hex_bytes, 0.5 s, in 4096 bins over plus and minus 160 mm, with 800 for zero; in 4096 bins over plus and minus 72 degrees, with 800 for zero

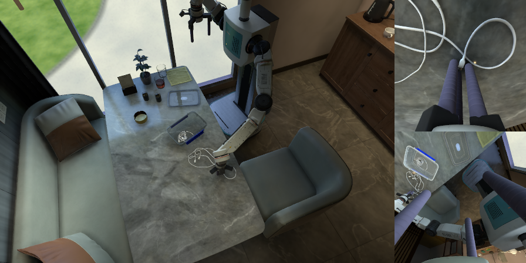R -36 866 1253, 0 100 0, -51 0 86, 116. L 81 1455 622, 0 100 0, 93 0 -36, 18. Camera 2218, -4 84 54, 100 5 0

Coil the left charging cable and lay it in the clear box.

800801800800800800000812809815801806802F07
